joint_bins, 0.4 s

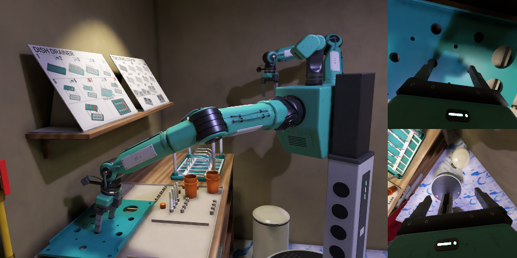R joints 162 37 -132 121 -39 78 -123, 399 -178 425, 0 0 -100, 0 -100 0, 110. L joints 42 94 -72 65 104 -50 6, 386 881 36, 20 16 -97, 61 -79 -1, 89. Torso joints 604. Base. Camera -530 1232 546, 74 -64 -19, -66 -75 -4

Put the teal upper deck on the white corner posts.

128 128 128 128 128 128 128 255 129 124 131 122 128 116 125 206 128 128 128 128
